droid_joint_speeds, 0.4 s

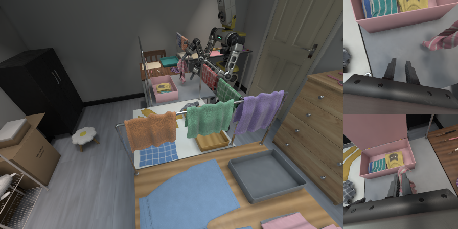R joints 28 -15 -32 114 -22 -105 22, 487 -24 1070, 70 -1 -71, -1 -100 0, 8. L joints 18 19 -17 117 27 -102 3, 450 169 941, 37 -17 -91, -43 -90 0, 26. Torso joints 486. Base. Camera 885 1452 1583, -12 -76 -64, -98 21 -6

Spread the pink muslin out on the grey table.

[-0.07, 0.17, -0.09, 0.05, 0.15, -0.05, 0.16, 0.94, 0.00, 0.00, 0.00, 0.00, 0.00, 0.00, 0.00, 0.77, -0.001, 0.000, 0.000, 0.000]
